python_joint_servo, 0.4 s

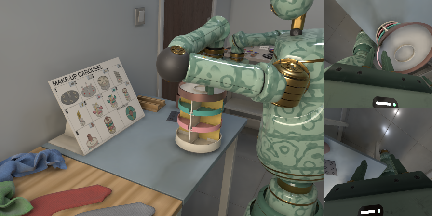R joints 37 89 -31 129 121 -108 -54, 352 -391 918, -2 -1 -100, -78 -62 2, 66. L joints 111 34 -77 132 147 -118 -8, 334 102 1045, 2 -3 -100, 53 -85 4, 22. Torso joints 270. Base. Camera 33 1161 1440, 38 -84 -40, -90 -43 3
right.servo_j([0.654, 1.545, -0.543, 2.255, 2.117, -1.880, -0.940])
right.gripper.move(0.066)
left.servo_j([1.938, 0.596, -1.350, 2.304, 2.573, -2.061, -0.143])
left.gripper.move(0.022)
torso.move(0.270)
base.move(0.000, 0.000, 0.000)

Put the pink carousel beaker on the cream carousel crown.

right.servo_j([0.950, 1.054, -0.682, 1.955, 2.154, -2.351, -0.651])
right.gripper.move(0.080)
left.servo_j([1.941, 0.846, -1.292, 2.305, 2.703, -2.188, -0.299])
